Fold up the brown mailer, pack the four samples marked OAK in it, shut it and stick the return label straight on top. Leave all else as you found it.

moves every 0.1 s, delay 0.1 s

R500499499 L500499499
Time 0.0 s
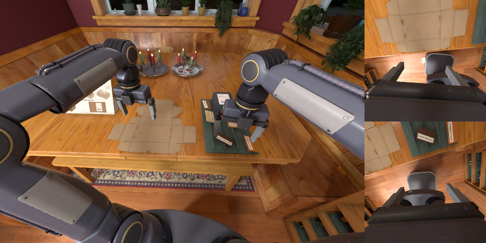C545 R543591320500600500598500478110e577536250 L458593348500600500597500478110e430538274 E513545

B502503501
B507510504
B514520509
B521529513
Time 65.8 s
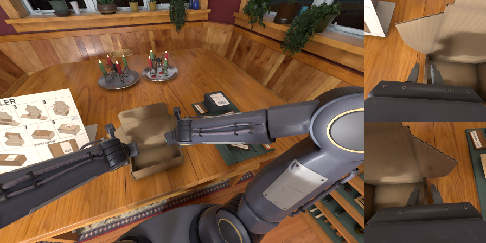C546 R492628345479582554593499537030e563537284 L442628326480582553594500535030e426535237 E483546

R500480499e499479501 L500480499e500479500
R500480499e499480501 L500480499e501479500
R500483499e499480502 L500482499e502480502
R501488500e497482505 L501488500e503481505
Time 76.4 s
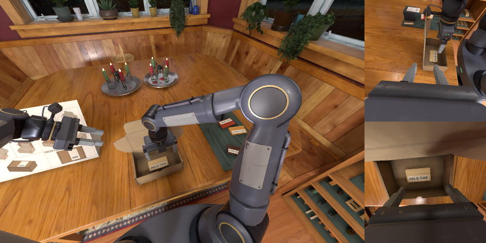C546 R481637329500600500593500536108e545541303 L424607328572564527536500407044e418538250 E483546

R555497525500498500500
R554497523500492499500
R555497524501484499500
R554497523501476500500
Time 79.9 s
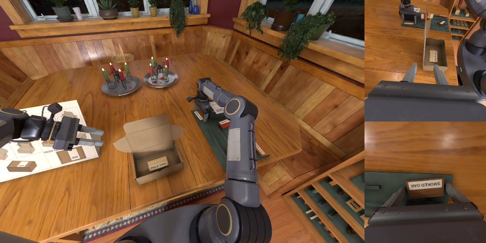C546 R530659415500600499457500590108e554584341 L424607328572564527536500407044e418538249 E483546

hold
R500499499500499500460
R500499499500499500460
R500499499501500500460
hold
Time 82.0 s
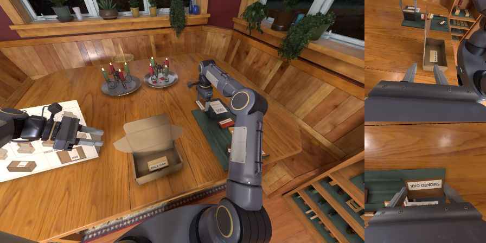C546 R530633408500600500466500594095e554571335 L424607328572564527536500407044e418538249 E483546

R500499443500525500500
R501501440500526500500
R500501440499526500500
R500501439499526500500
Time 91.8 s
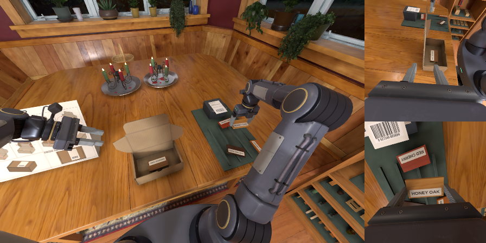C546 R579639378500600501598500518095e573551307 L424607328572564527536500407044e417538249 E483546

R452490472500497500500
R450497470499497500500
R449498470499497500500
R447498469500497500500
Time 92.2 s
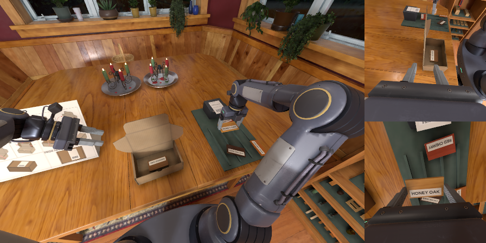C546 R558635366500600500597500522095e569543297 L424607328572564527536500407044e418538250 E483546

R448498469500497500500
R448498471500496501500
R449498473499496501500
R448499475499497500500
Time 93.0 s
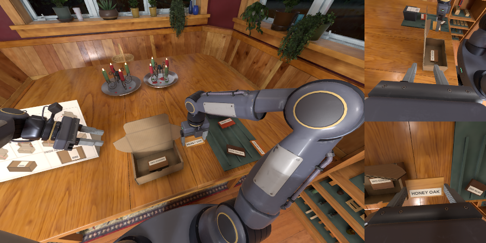C546 R511635343500600500595499532095e562540293 L424607328572564527536500407044e418538250 E483546

R445502479
R445501479500499501500
R446503480500499500500e469507520
R449512480
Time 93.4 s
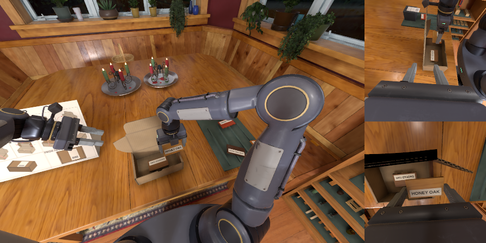C546 R486636334500600500594500534095e550541301 L424607328572564527536500407044e418538250 E483546

R457523484500499501500
R474539490
R491548496
R499537499
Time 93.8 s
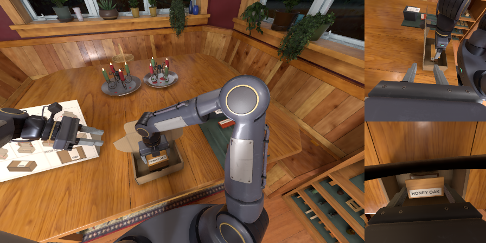C546 R471649328501600500594499535095e535546310 L424607328572564527536500407044e418538250 E483546

R502517500500500501513
R502506500
hold
R501500500
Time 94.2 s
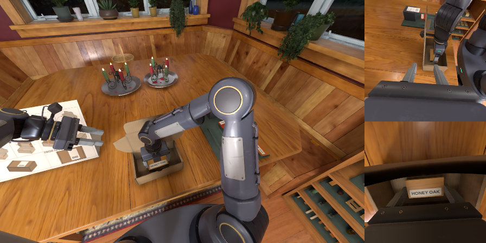C546 R471657328500600500594500535095e530549313 L424607328572564527536500407044e418538249 E483546

hold
hold
hold
R501499499
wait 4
R501500500
R502500500
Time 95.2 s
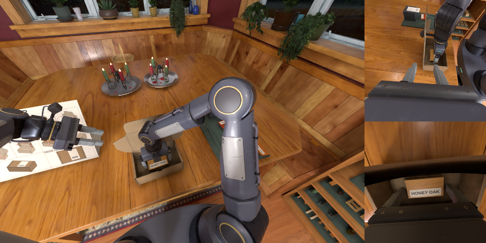C546 R471657328500600500594500535108e530549313 L424607328572564527536500407044e418538249 E483546

hold
hold
hold
R501474500
R504450501
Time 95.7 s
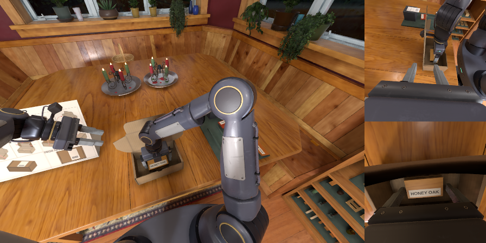C546 R471657328500600500594500535108e530549313 L424607328572564527536500407044e418538249 E483546

R519450505
R536462512
R548479516
R554491518
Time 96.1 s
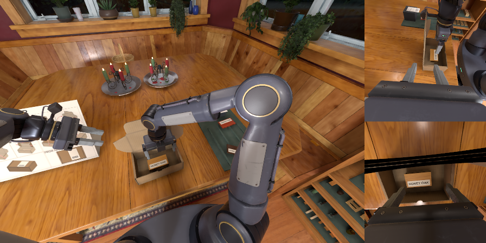C546 R479638332499600500594501535108e544542305 L424607328572564527536500407044e418538250 E483546

R558497518
R558498516500500500468
R557500513499501501500
R556502509499501503500
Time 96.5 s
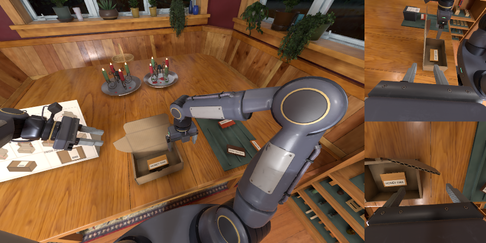C546 R503635339499600500594501535108e558540296 L424607328572564527536500407044e418538250 E483546

R558503507499501504500
R560503506499501504500
R559504506498501503500
R560504505498501503500
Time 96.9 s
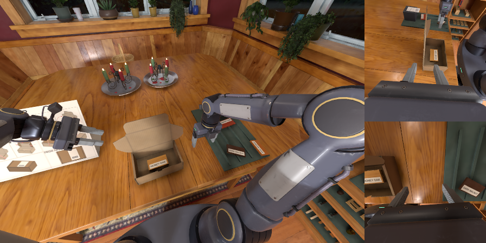C546 R528637343493600498594507534082e567539286 L424607328572564527536500407044e418538250 E483546

R559504505499501503500
R557503506499501503500
R557503506498501504500
R557504506499501504500
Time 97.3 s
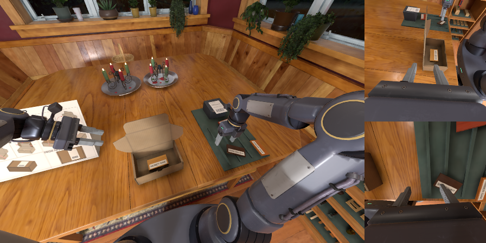C546 R555638346487599496594514532076e570539283 L424607328572564527536500407044e418538250 E483546

R559504505499501503500
R559504505499501503500
R559504505499501504500
R558504505498501504500
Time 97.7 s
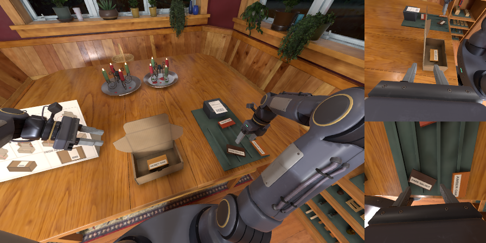C546 R580640349481598494593520530076e573542288 L424607328572564527536500407044e418538250 E483546

R557504506498501503500e521519523
R553503505499501503500e522521521
R533502502500500502500
R511500500
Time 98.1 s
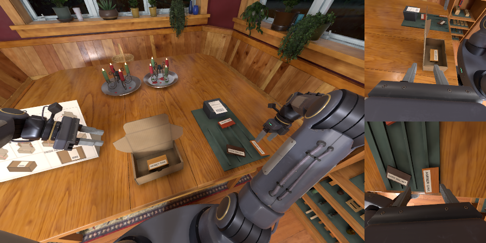C546 R605642352475596492592527528076e581550298 L424607328572564527536500407044e417538250 E483546

hold
R499499499
hold
hold
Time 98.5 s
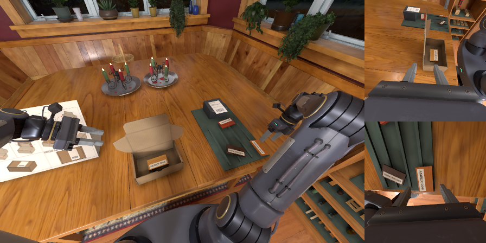C546 R608642352474596492592527528076e582551299 L424607328572564527536500407044e417538250 E483546

hold
hold
R499499499
hold
R499499499
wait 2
R496515497
R492531496
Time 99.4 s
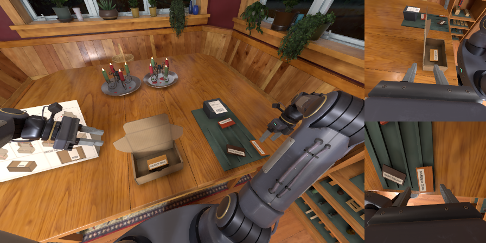C546 R607642352474596492592527528076e582551299 L424607328572564527536500407044e417538250 E483546

R492532496500499499500
R494524497
R496514497501500500500
R497508498
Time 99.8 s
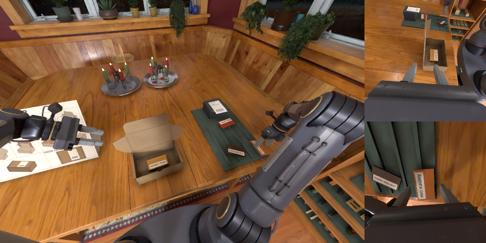C546 R605655351475597491592526529076e583553302 L424607328572564527536500407044e417538250 E483546

R498503499
hold
hold
R500499499500500500460
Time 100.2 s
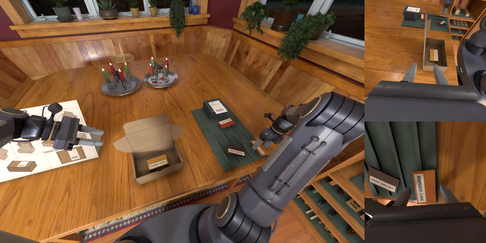C546 R604657351475596492592526529076e584554303 L424607328572564527536500407044e417538250 E483546

R500499499500500500460
R500499499500500500460
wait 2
R500499499500500500460
R500499499500500500460
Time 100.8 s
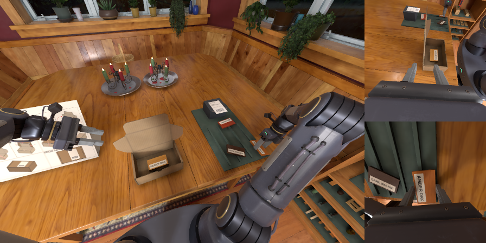C546 R604657351475596492592526529053e584554303 L424607328572564527536500407044e417538250 E483546

R500499499500500500490
R500499499500500500490
R499499499500500500490
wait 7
R500474499
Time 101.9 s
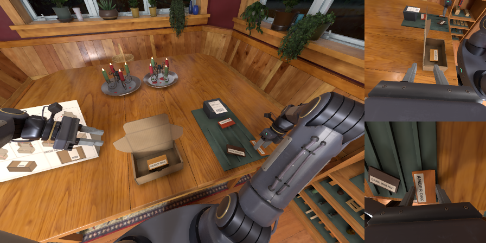C546 R604657350475596492592527529053e584554303 L424607328572564527536500407044e417538250 E483546

R497451499
R484448497501500499500
R468459496501500498500
R454475495501499497500
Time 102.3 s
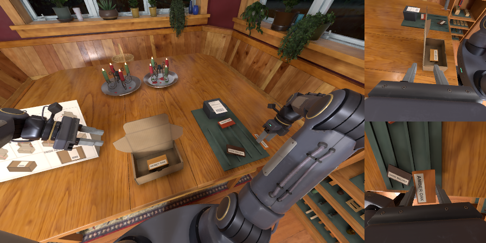C546 R599639350476597493592525529053e579548296 L424607328572564527536500407044e417538250 E483546

R447492494501499497500
R443498494501499496500
R443498494501499496500
R442498494501499497500
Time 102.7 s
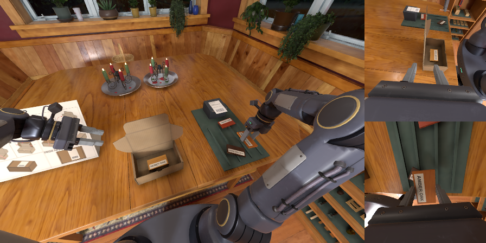C546 R576635348482598494593519531053e572541285 L424607328572564527536500407044e417539250 E483546

R443499494501499497500
R443499494501499497500
R442499494502499497500
R444499494502499497500
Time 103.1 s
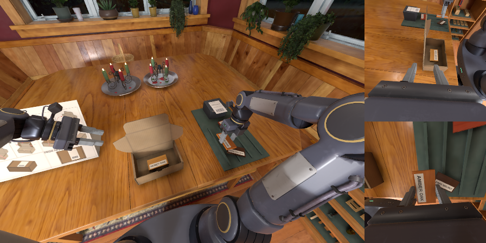C546 R551635346488599495594513532053e570539281 L424607328572564527536500407044e418538250 E483546

R442499494501499497500
R443499494501500497500
R442499494501500497500
R442499492501499497500
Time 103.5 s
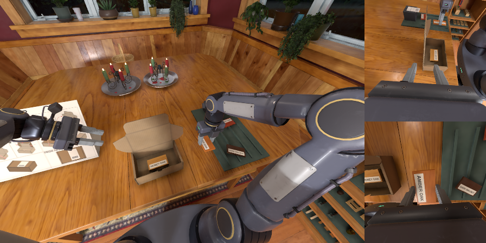C546 R525635343493600498594507534053e567539286 L424607328572564527536500407044e418538250 E483546

R445499491502499497500
R445500488
R445500485501500499500
R445501482500500499500
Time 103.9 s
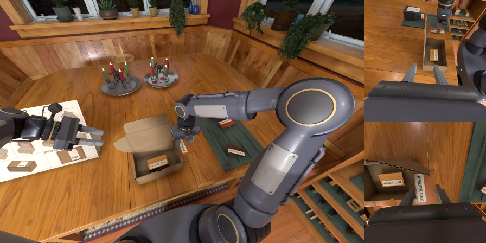C546 R500635339498600499594502535053e559540297 L424607328572564527536500407044e418538250 E483546

R446503480500499499500
R448509480e464508521
R454517482501500500500e464510520
R469535488
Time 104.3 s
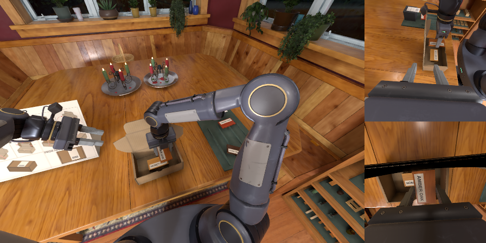C546 R477638331500600500594500535053e544543306 L424607328572564527536500407044e418539250 E483546

R487547494
R498536498
R501517499500500501513
R502506500500500500500
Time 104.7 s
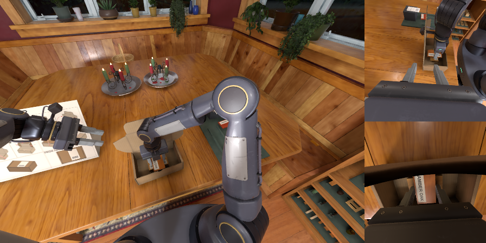C546 R471654328500600500594500535053e532548313 L424607328572564527536500407044e418538249 E483546

hold
hold
hold
hold
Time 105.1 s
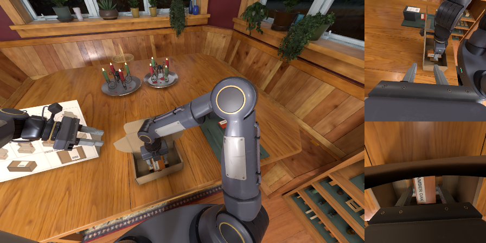C546 R471655328500600500594500535066e531549314 L424607328572564527536500407044e418538250 E483546

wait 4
R502500499
hold
hold
hold
R501475500
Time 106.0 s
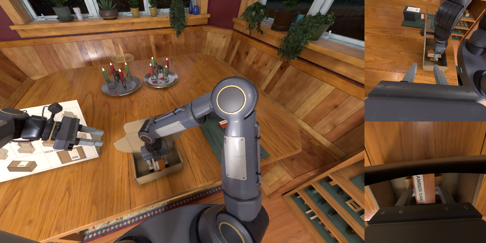C546 R471655328500600500594500535066e532549314 L424607328572564527536500407044e418538250 E483546

R503451501501498501500
R515448503504489504500
R529461506507479508500 L503501500
R539474509510472510500 L515511505
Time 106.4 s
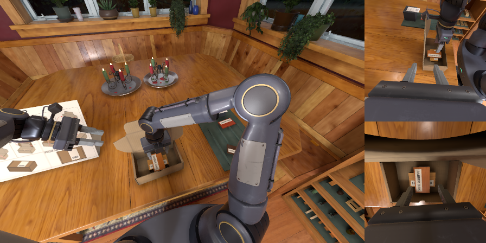C546 R476637330495600504589502546066e541543307 L424607328572564527536500407044e418538250 E483546

R541485510511470511500 L527521509
R540490511511470511500 L529524510
R536492509510473510500 L526521509
R532492509509475510500 L524519509e507502515
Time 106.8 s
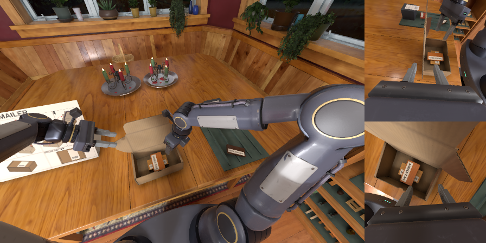C546 R492631334474596513560505580066e563539290 L434616332572564527536500407044e418539253 E483546

R527492510506477510500 L522517508
R524493511505478510500 L521517507500501500500
R521492514504478511500 L515513505500501500460
R520491517503476514500 L508506502500500500460
